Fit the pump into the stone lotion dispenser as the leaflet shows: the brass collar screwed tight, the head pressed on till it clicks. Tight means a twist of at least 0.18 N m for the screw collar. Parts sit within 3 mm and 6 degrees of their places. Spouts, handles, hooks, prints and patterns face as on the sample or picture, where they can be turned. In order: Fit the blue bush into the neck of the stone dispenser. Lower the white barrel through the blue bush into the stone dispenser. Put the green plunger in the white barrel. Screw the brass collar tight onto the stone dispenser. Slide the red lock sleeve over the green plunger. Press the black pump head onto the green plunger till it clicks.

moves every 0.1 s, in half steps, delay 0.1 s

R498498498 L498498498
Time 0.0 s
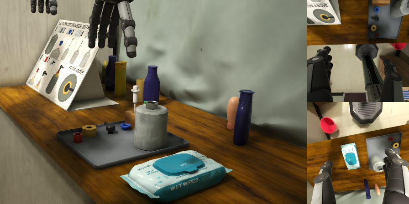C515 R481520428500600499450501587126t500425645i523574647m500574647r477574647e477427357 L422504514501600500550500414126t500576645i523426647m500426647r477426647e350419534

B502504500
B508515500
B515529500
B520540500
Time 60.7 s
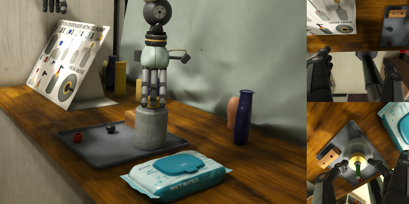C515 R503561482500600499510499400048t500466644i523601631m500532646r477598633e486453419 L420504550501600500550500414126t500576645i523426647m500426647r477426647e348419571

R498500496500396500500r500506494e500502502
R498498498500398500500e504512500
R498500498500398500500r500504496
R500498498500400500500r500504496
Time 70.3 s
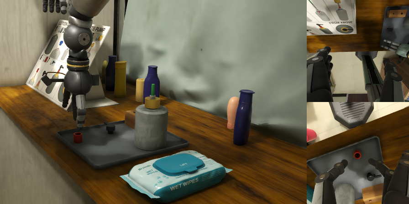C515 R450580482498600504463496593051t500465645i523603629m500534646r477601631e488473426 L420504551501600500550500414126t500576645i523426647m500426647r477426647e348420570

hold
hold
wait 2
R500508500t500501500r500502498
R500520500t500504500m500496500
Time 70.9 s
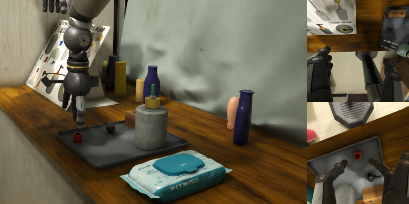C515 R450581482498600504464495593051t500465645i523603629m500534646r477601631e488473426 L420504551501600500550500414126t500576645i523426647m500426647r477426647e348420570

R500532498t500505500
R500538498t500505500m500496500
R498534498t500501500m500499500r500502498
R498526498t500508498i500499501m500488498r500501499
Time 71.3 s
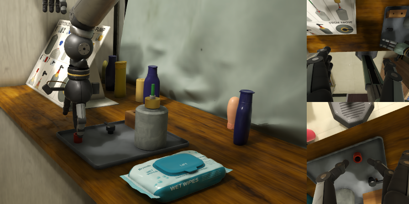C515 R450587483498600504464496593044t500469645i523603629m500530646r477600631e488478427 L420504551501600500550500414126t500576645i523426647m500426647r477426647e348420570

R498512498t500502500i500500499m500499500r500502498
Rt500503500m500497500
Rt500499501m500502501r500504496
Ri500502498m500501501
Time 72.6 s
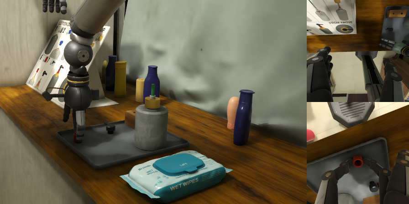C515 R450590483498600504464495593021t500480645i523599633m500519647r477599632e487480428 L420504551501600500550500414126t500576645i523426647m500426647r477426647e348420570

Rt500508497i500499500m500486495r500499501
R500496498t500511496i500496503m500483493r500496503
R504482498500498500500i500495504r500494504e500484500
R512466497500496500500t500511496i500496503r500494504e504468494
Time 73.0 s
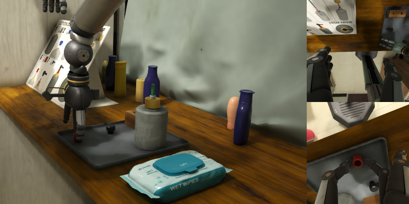C515 R450590483498600504463495593019t500480645i523593637m500517646r477596635e487480428 L420504551501600500550500414126t500576645i523426647m500426647r477426647e348420570

R528446499500490500500r500493504
R544430498500482500500i500498501r500493504
R556422498500472500500r500493504
R562424497500466500500i500498501r500493504
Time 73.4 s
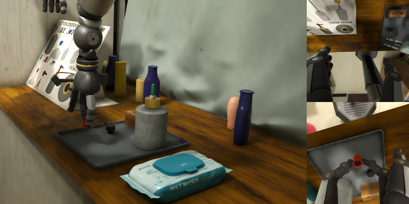C515 R458577483498600504454495589019t500480645i523589640m500517646r477587640e488471423 L420504551501600500550500414126t500576645i523426647m500426647r477426647e348419570

R562428497500466500500i500496502r500493504
R560432497500466500500i500495503r500493503e495446474
R560436497500464498500
R560440499500464498500i500496502
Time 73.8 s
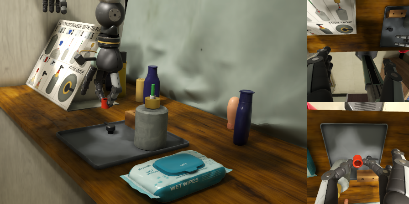C515 R472562483497600503432495573019t500480645i523585642m500517646r477579644e488459416 L420504550501600500550500414126t500576645i523426647m500426647r477426647e348419570

R562440499500464500500
R564440497500466500500
R572438497500466500500i500497501
R576440497500468498500
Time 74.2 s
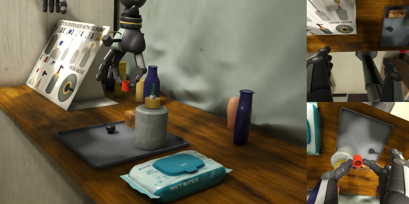C515 R486549483496600503415495553019t500480645i523582644m500517646r477577645e487450412 L420504550501600500550500414126t500576645i523426647m500426647r477426647e348419570

R572450499500472498500i500497501e487468513
R562466499498480500500
R540492498498488500500
R520514497500494498500
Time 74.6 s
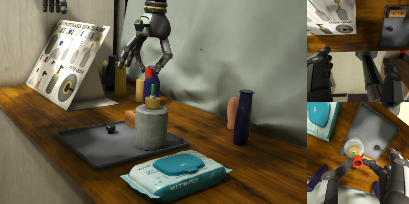C515 R501540483495600501407495536019t500480645i523578645m500517646r477577645e484444413 L420504550501600500550500414126t500576645i523426647m500426647r477426647e348419570

R506514498
R502504496
hold
hold
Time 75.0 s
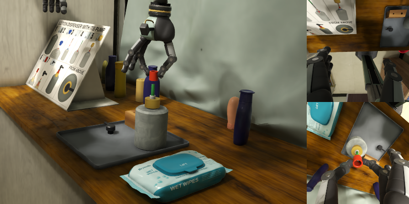C515 R502542483496600501406496535019t500480645i523578645m500517646r477577645e484445414 L420504550501600500550500414126t500576645i523426647m500426647r477426647e348419570

hold
hold
hold
R498510498
R496522498
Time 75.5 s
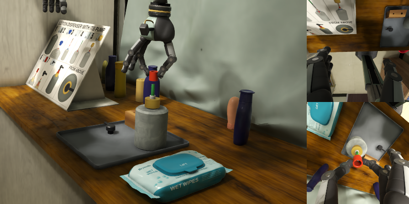C515 R502542483496600501406496535019t500480645i523578645m500517646r477577645e484445414 L420504550501600500550500414126t500576645i523426647m500426647r477426647e348419570

R498534498
R498540498
R498538498
R500530498
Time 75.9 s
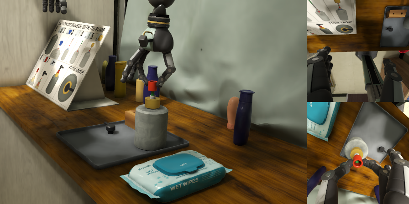C515 R502550483496600501406496535019t500480645i523578645m500517646r477577645e486449415 L420504550501600500550500414126t500576645i523426647m500426647r477426647e348419570

R498524498
R498518498
R498508498
hold
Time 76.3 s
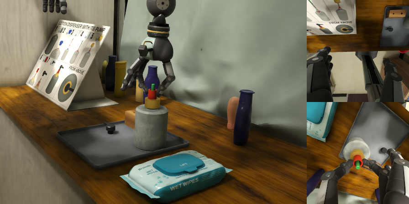C515 R502555483496600501406496535019t500481645i523578645m500517646r477577645e487452416 L420504550501600500550500414126t500576645i523426647m500426647r477426647e348419570

hold
R498500498
Rt500508497m500489496
Rt500503499m500496499
R498498498t500499500m500501500
hold
Rt500499500
Rt500499500m500501500
Rt500497500i500502499m500503500r500502499
Rt500493500i500509495m500507500r500509496
Rt500490500i500514492m500509500r500513493
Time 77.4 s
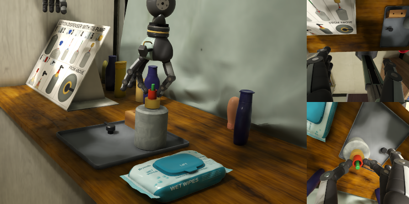C515 R502555483496600501406496535026t500477645i523579644m500520646r477578644e487452416 L420504550501600500550500414126t500576645i523426647m500426647r477426647e348419570

Rt500493500i500514492r500517490
Ri500512493r500515490
R498494498t500499500i500510493r500511492
R498478498i500507494r500506495
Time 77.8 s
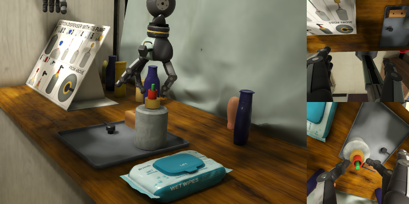C515 R502555483496600501406496535041t500469645i523596635m500528646r477597634e487452416 L420504550501600500550500414126t500576645i523426647m500426647r477426647e348419570

R496460498i500505496r500504497e492474498
R488444505502498500500
R477440513500496500500
R459468524500486500500
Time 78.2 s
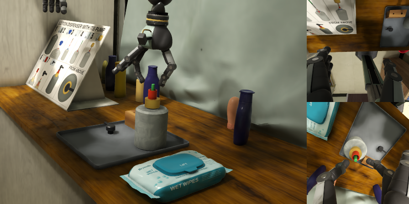C515 R501546484496600502406495534041t500469645i523602629m500529646r477603629e485448415 L420504550501600500550500414126t500576645i523426647m500426647r477426647e348420570

R445506532500476500500
R445532534500468500500
R449544532500464500500
R457546528500464500500
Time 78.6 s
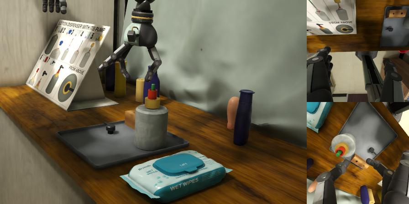C515 R490548491496600501401496515041t500469645i523603629m500529646r477603629e484446420 L420504551501600500550500414126t500576645i523426647m500426647r477426647e348420570

R461546522500464500500
R463548520502464498500e494518540
R463550520502462498500e492518542
R463552520502462500500
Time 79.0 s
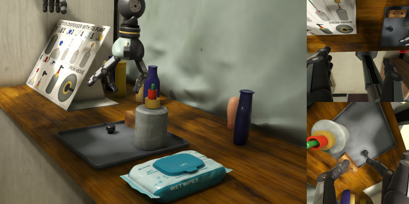C515 R482559496496600500401496487041t500469645i523602629m500529646r477603629e483450429 L420504550501600500550500414126t500576645i523426647m500426647r477426647e348419570

R465556522500464500500
R465560522500466500500
R467562519500468500500
R475556513502478500500
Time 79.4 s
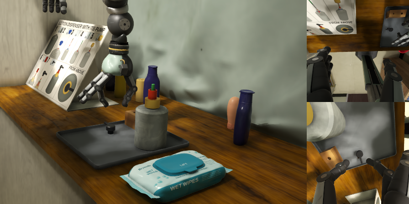C515 R474572501496600498408496461041t500469645i523602629m500529646r477603629e481457439 L420504551501600500550500414126t500576645i523426647m500426647r477426647e348419570

R486544507502488500500
R494522500
hold
hold
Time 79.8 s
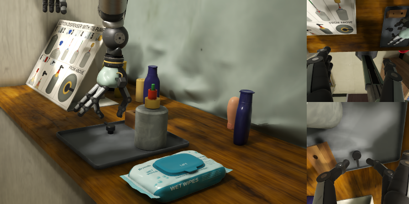C515 R471580503496600498412496453041t500469645i523602629m500529646r477603629e479463444 L420504551501600500550500414126t500576645i523426647m500426647r477426647e348419570

hold
hold
R500508498
R500520498500500498500
R500532498
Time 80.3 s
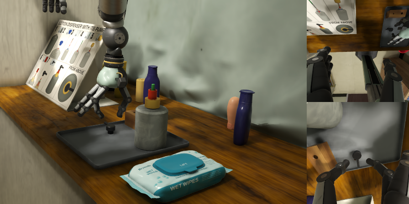C515 R471581503496600498412496453041t500469645i523602629m500529646r477603629e480464444 L419504551501600500550500414126t500576645i523426647m500426647r477426647e348419570

R500538498e502542504
R502534496e504542500
R502524494
R500510498500500500500
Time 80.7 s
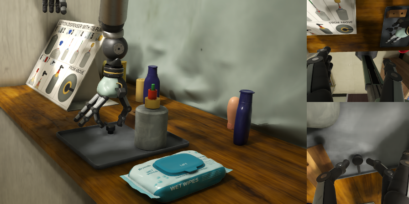C515 R472589503497600498412496453041t500469645i523602629m500529646r477602629e480471445 L419504551501600500550500414126t500576645i523426647m500426647r477426647e347420570

hold
hold
hold
Rt500502500m500499500
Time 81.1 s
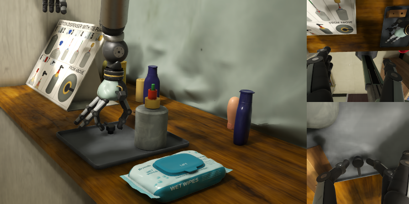C515 R472590503497600498412496453041t500469645i523602629m500529646r477602629e480472445 L419504551501600500550500414126t500576645i523426647m500426647r477426647e348419570

Rt500505500m500495500
hold
Rt500505500m500495500
Rt500505500m500495500
Rt500505500m500495500
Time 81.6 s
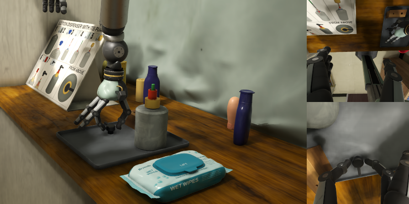C515 R472590503497600498412496453032t500474645i523602629m500524646r477602629e480472445 L420504551501600500550500414126t500576645i523426647m500426647r477426647e348419570

Rt500505500m500495500
Rt500501500m500499500
Rt500505498i500499501m500491497r500499501
Rt500511496i500496504m500482493r500496504
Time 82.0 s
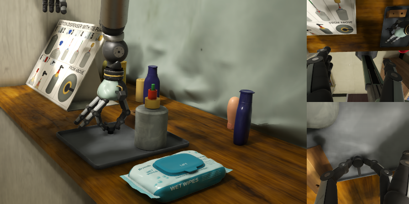C515 R472590503497600498412496453026t500477645i523602629m500521647r477602629e480472445 L420504551501600500550500414126t500576645i523426647m500426647r477426647e348419570

R500496496t500515495i500493505m500477491r500493506
R500482496t500514495i500493506r500493506
R504462496500504500500t500515494i500494505r500493505
R512442489500526500500i500493505r500493505
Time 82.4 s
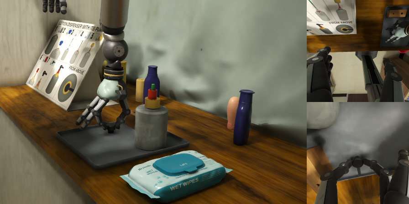C515 R472589503497600498412496453023t500478645i523596634m500519646r477597634e480471445 L420504551501600500550500414126t500576645i523426647m500426647r477426647e348419570

R517430483500552500500t500515495r500494504
R521432483500570500500i500496503r500493504
R521442481500576502500i500495503m500478491e514484461
R523446481500580502500r500495503e512482461
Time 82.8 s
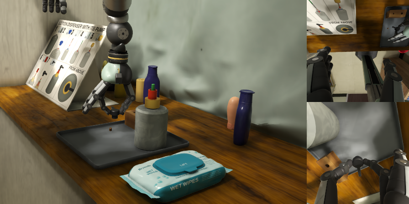C515 R475575501497600499401497485023t500479644i523590639m500519646r477589640e483465437 L420504550501600500550500414126t500576645i523426647m500426647r477426647e348419570

R521452483500580500500i500498501r500495503
R521456483500580500500i500498501r500495502
R521458483500580500500i500497501r500497501
R521460481500580500500r500498501
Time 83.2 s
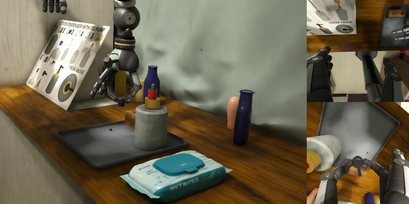C515 R480565497497600502410496544023t500479645i523586642m500519646r477582644e486462428 L420504551501600500550500414126t500576645i523426647m500426647r477426647e348420570

R519462481500580502500i500497502r500497501e505492476
R521462481500582502500i500496502e499472480
R521462483500580500500e499474482
R521462481498578500500i500499500e497474484
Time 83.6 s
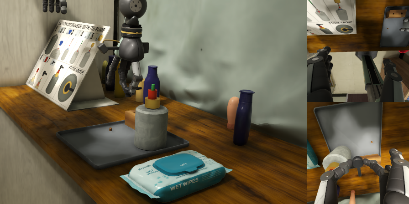C515 R485556494498600504453496588023t500479645i523582644m500519646r477578645e487459422 L420504550501600500550500414126t500576645i523426647m500426647r477426647e348420570

R523462481500580502500i500499500e497474484
R527462481500580500500e497476482
R529460477500580500500e495472482
R529460475500580500500e493470482
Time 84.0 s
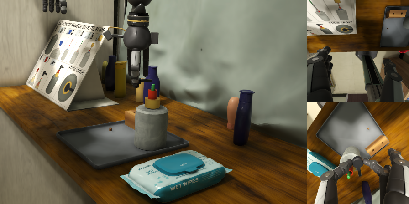C515 R491548490500600504511496599023t500479645i523579645m500519646r477577645e487453417 L420504551501600500550500414126t500576645i523426647m500426647r477426647e348419570

R533458475500580500500e491466484
R535464472500570500500e495478484
R535474472500558500500e499494484
R525498479500538500500
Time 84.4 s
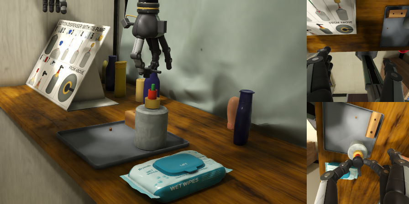C515 R498540485503600503564496577023t500479645i523579645m500519646r477577645e485447412 L420504550501600500550500414126t500576645i523426647m500426647r477426647e348419570

R513516487500522500500
R506516494
R500504498500502500500
hold
